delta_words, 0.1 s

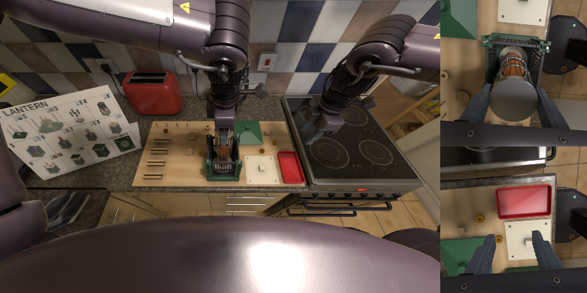R 299 406 308, 0 100 -1, 0 -1 -100, 48. L 11 361 283, 0 100 0, 0 0 -100, 57. Base. Head 0 57. Camera 629, 0 84 54, 100 0 0

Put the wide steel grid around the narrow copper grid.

R right 0 L down 38 tipaway 0 close 7 B500500500 E501500
